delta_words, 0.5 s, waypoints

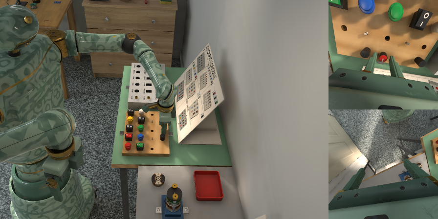R -223 710 473, 0 100 0, 26 0 97, 110. L 50 948 909, 0 100 1, -2 -1 100, 35. Base. Camera 969, 4 68 73, 100 -5 0

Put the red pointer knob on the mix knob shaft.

R right 0 L down 5 tipaway 0 B500500500
